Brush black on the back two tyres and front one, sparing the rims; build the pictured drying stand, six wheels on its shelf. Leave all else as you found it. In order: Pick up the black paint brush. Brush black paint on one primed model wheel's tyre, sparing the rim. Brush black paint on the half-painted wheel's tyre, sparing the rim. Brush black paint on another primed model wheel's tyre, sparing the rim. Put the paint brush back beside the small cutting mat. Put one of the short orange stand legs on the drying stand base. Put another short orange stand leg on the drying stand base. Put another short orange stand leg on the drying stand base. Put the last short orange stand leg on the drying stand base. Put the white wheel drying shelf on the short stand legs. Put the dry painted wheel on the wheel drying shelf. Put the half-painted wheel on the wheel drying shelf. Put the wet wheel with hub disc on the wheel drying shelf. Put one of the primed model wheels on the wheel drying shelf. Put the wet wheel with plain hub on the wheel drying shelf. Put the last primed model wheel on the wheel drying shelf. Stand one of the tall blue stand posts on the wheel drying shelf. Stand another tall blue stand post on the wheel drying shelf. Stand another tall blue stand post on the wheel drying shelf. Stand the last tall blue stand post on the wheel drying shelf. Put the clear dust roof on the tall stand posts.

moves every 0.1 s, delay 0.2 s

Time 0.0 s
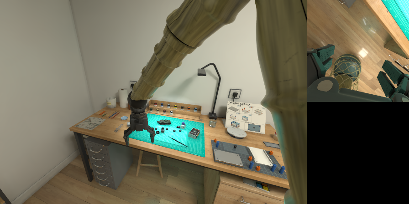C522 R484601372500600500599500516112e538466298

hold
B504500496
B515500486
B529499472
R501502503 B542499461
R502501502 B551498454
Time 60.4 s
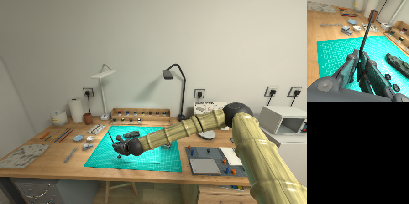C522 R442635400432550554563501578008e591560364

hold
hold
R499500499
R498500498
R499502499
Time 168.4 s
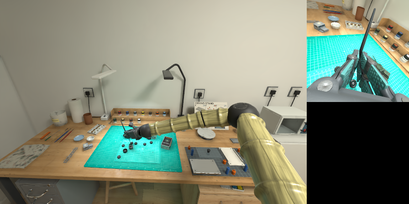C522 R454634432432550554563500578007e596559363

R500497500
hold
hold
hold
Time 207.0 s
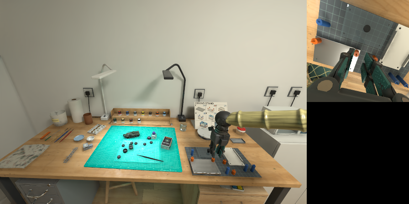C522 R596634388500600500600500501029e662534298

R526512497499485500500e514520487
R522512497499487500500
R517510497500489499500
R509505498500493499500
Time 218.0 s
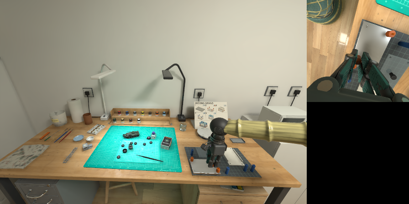C522 R579636371501600499503501600014e669548295

R461512502e472484532
R474511501e482493521
R489506500
R498502500
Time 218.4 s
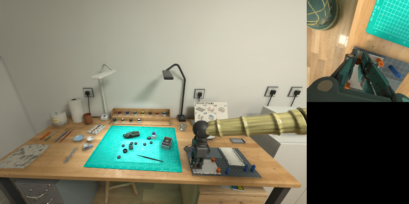C522 R561640371501600500503500600014e655537312

hold
hold
R502500500
R506502500
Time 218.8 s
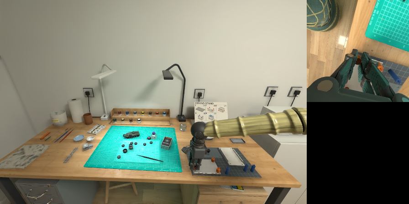C522 R558642372500600500503500600014e652536315

R506503500
R504503500
R502503499
R500503499
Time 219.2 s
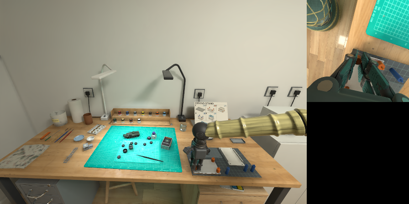C522 R560642372499600500503500600014e654537314

R500504500
R500505500
R500505500
R499505500
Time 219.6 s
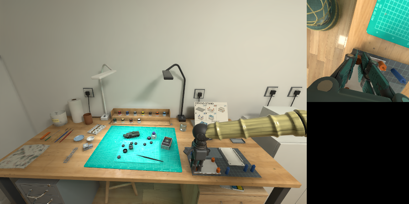C522 R561644372500600500503500600014e654538314

hold
hold
R500500500500500500515
hold
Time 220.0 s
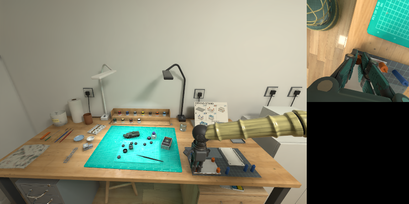C522 R561646372500600500503500600014e653538315

hold
hold
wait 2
R500488500500501500540
R503477501500503500540e506497490
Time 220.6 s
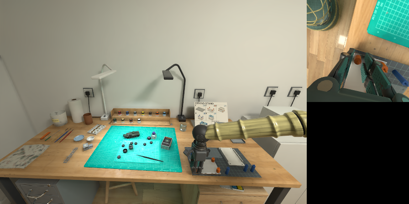C522 R561646372500600500503500600029e654538315

R517478507501511500540e513502483
R532487514500521499540e518507479
R540495517500526499535e518512479
R542501518500528500500e517513480
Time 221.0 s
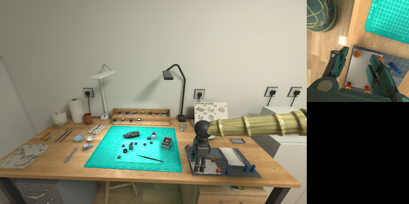C522 R564639373500600501511499599069e657538310

R543503518500529500500e515514483
R543503518500529499500e513514485
R544504519500529498500e511513487
R543504519500529499500
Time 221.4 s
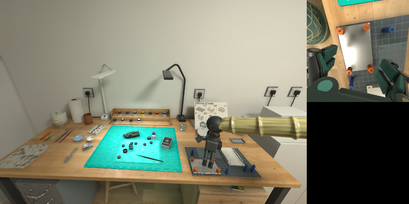C522 R583638381499600500551500586104e665544301

R543503518500529499500
R543503518501529498500
R543503519501529498500e506509493
R543503519500528499500e505509495
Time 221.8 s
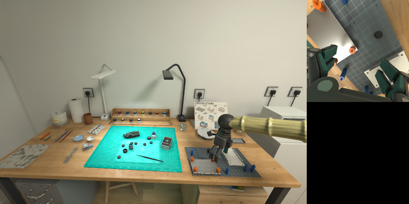C522 R600640388499600500580501560104e669549295

R543504518500528499500e503506497
R539505517501526499500
R526511511501518499500
R512516505500509499500
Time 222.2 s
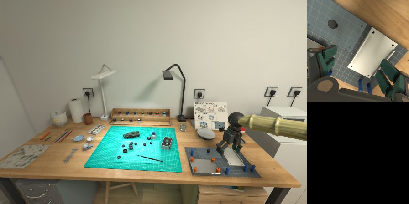C522 R622642398499600500599501514104e671553293

R503511502
R500503500
hold
hold
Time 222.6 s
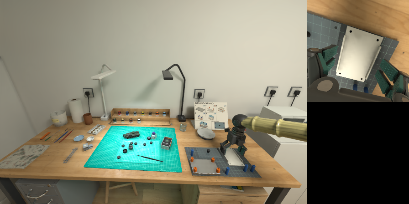C522 R629647401499600499600501495104e670554294

hold
hold
R499505499
R497510499500501499500
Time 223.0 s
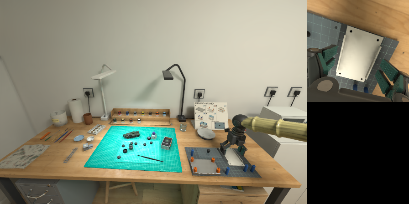C522 R630647401500600500600500496104e671554294

R498512499
R499509499
R499505499
hold
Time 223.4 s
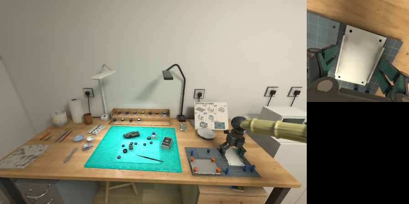C522 R629651401501600500600499495104e670554295

hold
hold
hold
R500500500500500500460
R500499500500500500460
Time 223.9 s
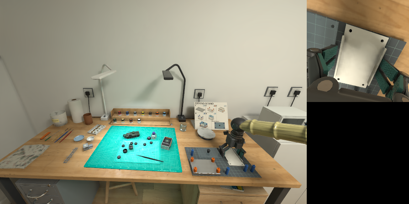C522 R629653401501600500600499495104e670554296

R499499500500500500460
R499500500500500500460
R499497500500500500490
R498485499500499500490e503502494
